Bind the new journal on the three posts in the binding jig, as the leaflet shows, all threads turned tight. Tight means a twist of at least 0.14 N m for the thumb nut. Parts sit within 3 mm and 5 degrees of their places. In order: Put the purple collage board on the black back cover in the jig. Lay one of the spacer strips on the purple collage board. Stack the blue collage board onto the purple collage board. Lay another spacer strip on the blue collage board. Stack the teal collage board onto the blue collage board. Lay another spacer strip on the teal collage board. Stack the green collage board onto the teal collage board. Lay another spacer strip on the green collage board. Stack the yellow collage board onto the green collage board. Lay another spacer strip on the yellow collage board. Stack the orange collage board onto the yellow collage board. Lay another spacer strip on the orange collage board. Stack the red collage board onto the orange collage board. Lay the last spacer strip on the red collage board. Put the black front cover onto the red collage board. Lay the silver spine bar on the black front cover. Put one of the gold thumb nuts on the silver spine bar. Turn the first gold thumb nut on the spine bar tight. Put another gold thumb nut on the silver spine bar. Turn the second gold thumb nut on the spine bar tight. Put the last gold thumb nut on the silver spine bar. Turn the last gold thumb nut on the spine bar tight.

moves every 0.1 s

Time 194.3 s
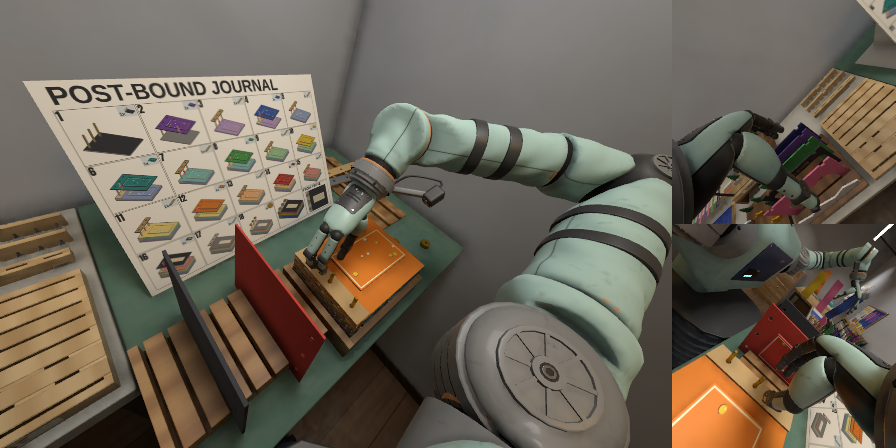C543 R514570303495599485430486430031t513518604i518561605m503561605e600524309 L403544232500600500568500426081t513510603i518411604m503410605e399523146 E456532

Re499505503
hold
hold
hold
hold
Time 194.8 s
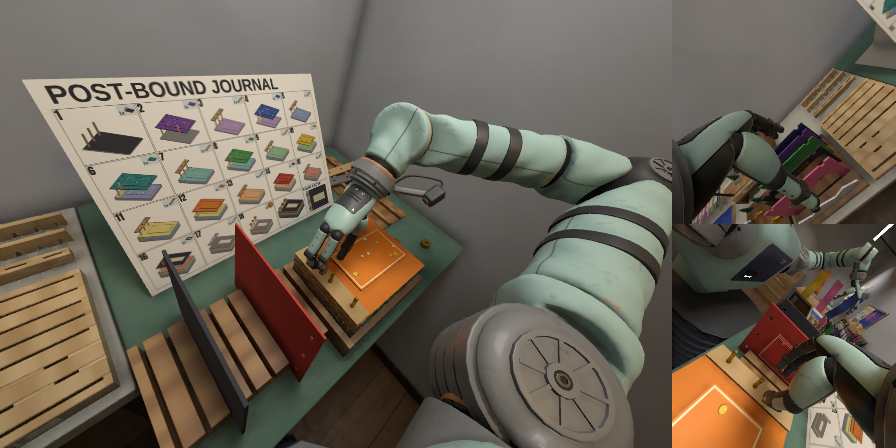C543 R514570303496599484430486430031t513517604i518561605m504561605e600525309 L403544232500600500568500426081t513510603i518411604m503410605e399523146 E456532

R496483498500500498500t499503500i500496500m500496500
R490468497499500496500t499504500i500495500m500495500
R480466493498499495500i500495500m500495500
R472470488497499494500t500504500i500496500m500496500
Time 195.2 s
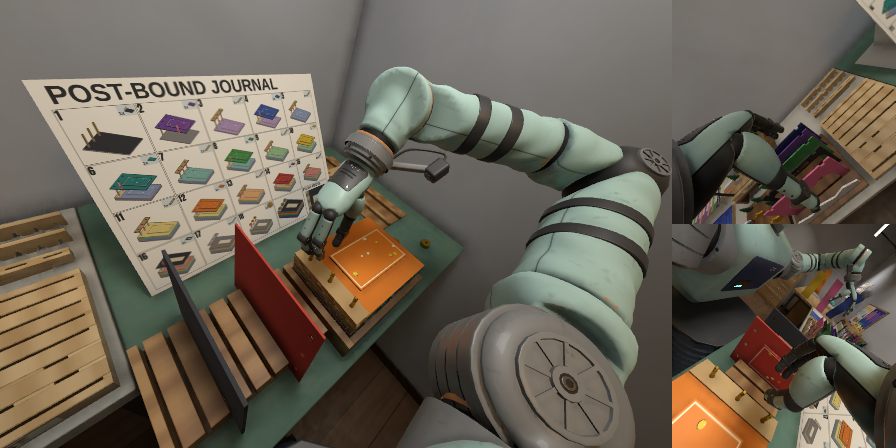C543 R509560302501599483430488430023t512521604i518557605m504556605e595524315 L403544232500600500568500426081t513510603i518411604m503410605e399523146 E456532

R466480484497500493500t500503500
R464490482498500494500t500499500i500499500m500499500
R470498483498500496500t501505499i500496499m500498499e463494518
R479503486498500497500t500501500i500499500m499500500
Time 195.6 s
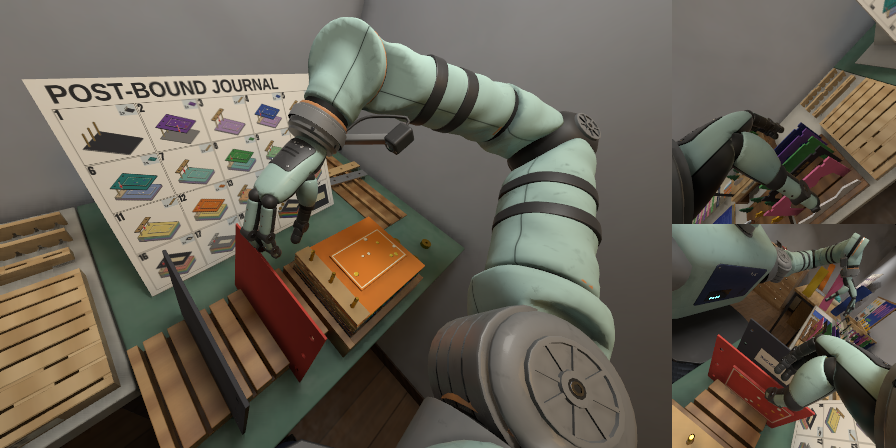C543 R496555295510597480430493429019t513523604i518554605m504554605e578521325 L403544232500600500568500426081t513510603i518411604m503410605e399523146 E456531

R490503492499500498500t500503499i500498499m500499499
Rt501509498i500494498m500497499
R501499499t500501500i500499500m500499500
Rt500506499i500497500m500498500
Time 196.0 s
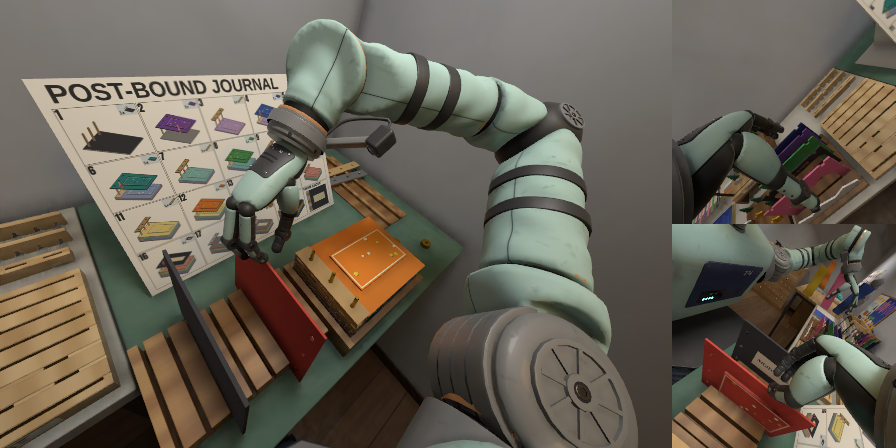C543 R493556293512597479429494429009t513529603i518549604m504552604e574521326 L403544232500600500567500426081t513510603i518411604m503410605e399523146 E456532

R501500500t499495502i500505502m500502501
R501506500499500501500i500504501
R501511500
R501513500
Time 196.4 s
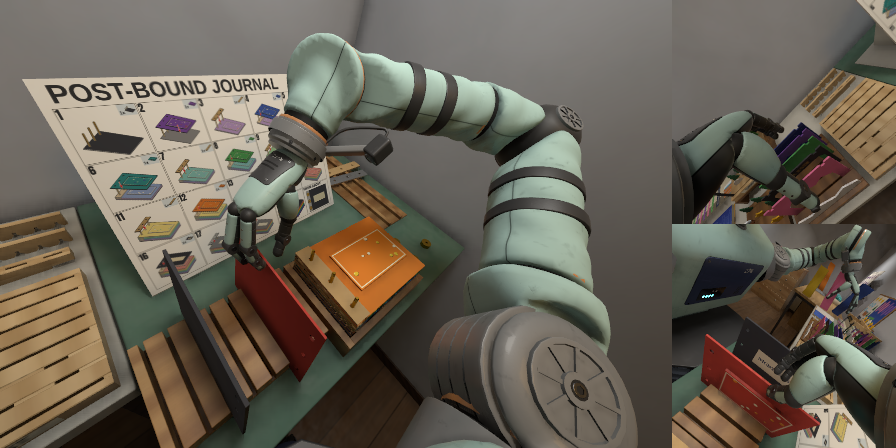C543 R493559293512597478429492430016t512525605i518553605m504553605e575522327 L403544232500600500568500426081t513510603i518411604m503410605e399523146 E456532

R501513499
R500511498
R500509498
R501505499
